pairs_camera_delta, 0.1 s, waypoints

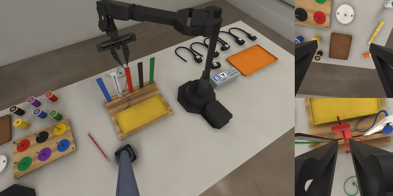R -97 -143 567, 23 77 60, -92 36 -12, 14. L -646 112 316, 0 52 85, -83 47 -29, 66. Camera 651, 0 -50 -87

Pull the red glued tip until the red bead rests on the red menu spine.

R: position x=+1 y=-3 z=-7 rotation rx=+3.1 ry=-2.0 rz=+0.3 | L: position x=+0 y=+0 z=+0 rotation rx=+0.0 ry=+0.1 rz=-0.1
